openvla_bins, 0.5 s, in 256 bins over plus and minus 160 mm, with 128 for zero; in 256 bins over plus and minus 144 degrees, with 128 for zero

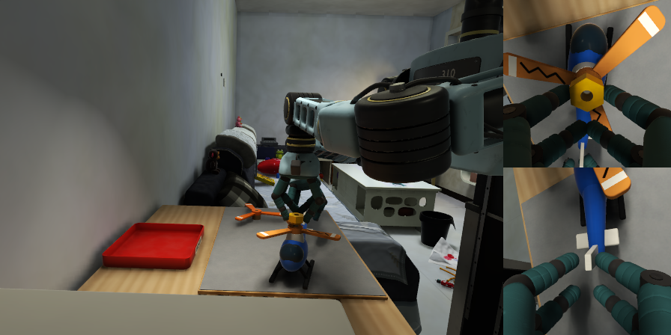R 148 123 810, 2 89 -46, -91 21 36, 14, tips 19 -15 131, 19 15 132, -19 14 131, -19 -15 131. L 99 98 670, -2 98 18, -97 -7 24, 26, tips 19 21 131, 19 -21 131, -19 -6 126, -19 6 126. Base. Camera 1114, 3 -98 -18

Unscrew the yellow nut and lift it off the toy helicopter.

128 128 128 128 128 128 31 128 128 128 128 128 128 128 128 128 128 128 128 114 128 120 129 75 119 26 128 128 128 128 128 128 128 128 128 128 128 128 128 128 128
